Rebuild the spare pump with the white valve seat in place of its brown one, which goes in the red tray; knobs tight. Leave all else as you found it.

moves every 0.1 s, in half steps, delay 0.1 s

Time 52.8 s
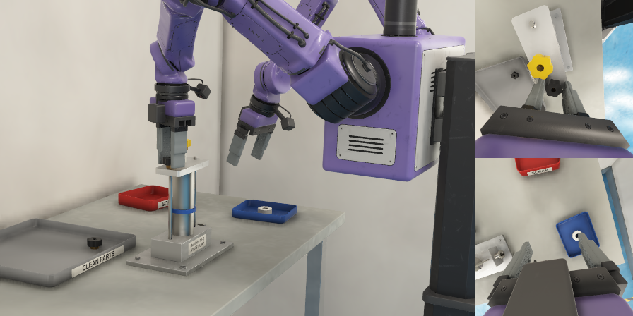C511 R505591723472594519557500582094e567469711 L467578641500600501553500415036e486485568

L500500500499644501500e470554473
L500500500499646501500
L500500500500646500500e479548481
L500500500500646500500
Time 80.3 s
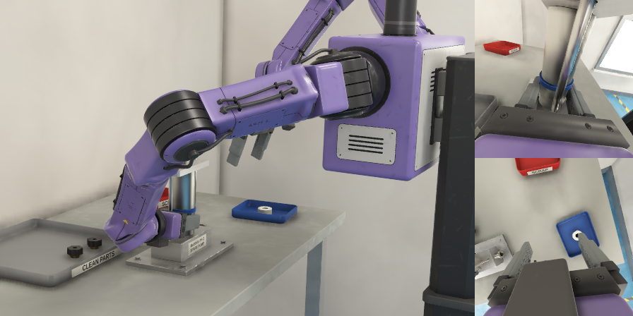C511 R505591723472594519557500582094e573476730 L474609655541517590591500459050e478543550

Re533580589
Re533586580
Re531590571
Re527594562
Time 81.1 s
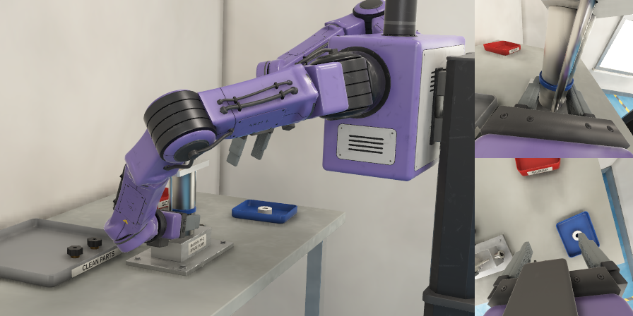C511 R505591723472594519557500582094e583506757 L474609655541517590591500459050e478543550

R492514464503506505460e472534502 L500484500
R485526427506510508465e427508480 L500472500
R480538393509516511500e383498457 L500462500
R479546371512520514500 L501456499
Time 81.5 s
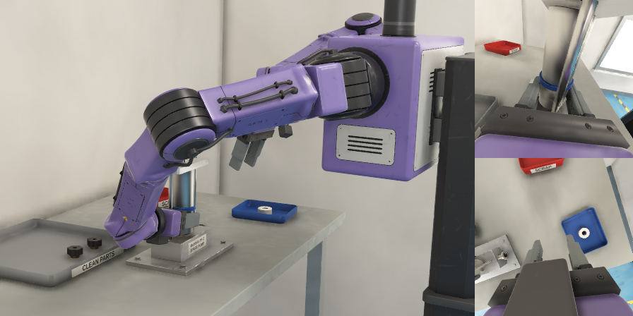C511 R503594715470593523560500580050e579514758 L473608655541518590591500459050e478543549

R477550361512522516500 L501446499
R474548361511518515500e351508385 L501430499
R473544363509512514500e370520375 L501410499
R472536370508502512500e396526380 L501394499
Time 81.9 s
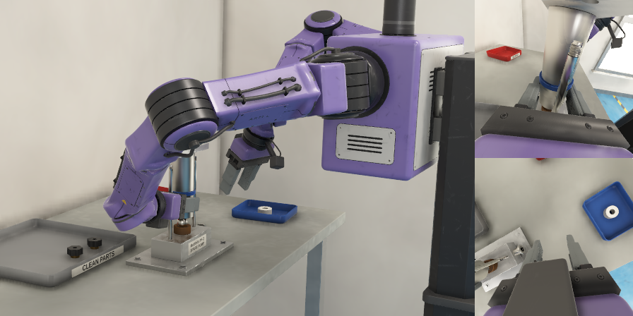C511 R499602694467588533569499573050e552513742 L473600655540518590591500459050e479538546

R468524380508490510500e421526391 L503384500
R464514387506480508500e443526408 L503380500
R459508393505470507500e459526426 L503382500
R455504398503464505500e470528438 L498390487
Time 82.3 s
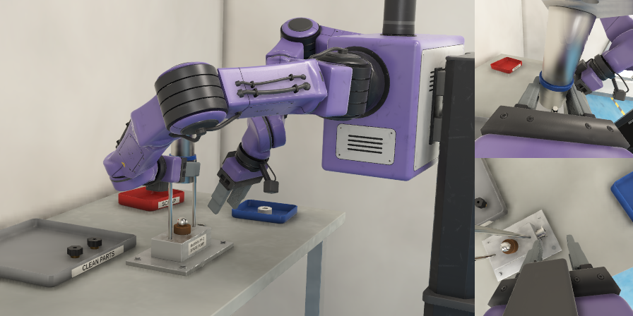C511 R492607670459584536565499576050e536518722 L473579655541518590591500459050e483531539

R454502399502460504500e476528443 L487406467
R458500412502464504500e482526454 L476434443
R468498431502472504500e488518468 L468462425
R478498456500482503500 L466486424
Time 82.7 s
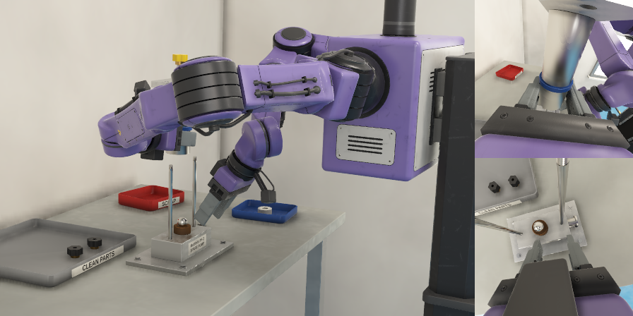C511 R485608652450582527547499588050e531523710 L471565649541518590591500459050e489528532

R489500479499490501500 L473494438
L482496460
hold
L500496494
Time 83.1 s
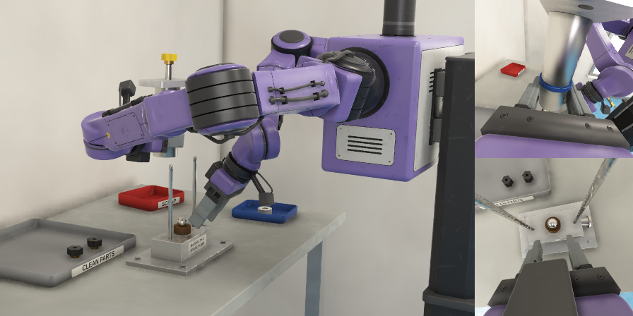C511 R482608648448582524541500591050e530525708 L466564638541517590591500458050e494530527

R501498501
hold
hold
hold
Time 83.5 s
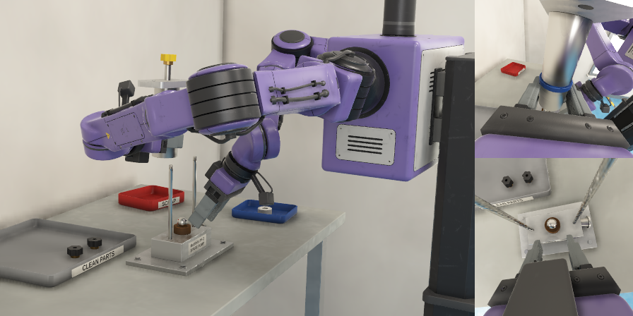C511 R482608648448582523541500591050e530525708 L466564638541518590591500459050e495530527

hold
R504498501 L504494501
L506492500
R504498501 L506492500503500500500
hold
L503494500
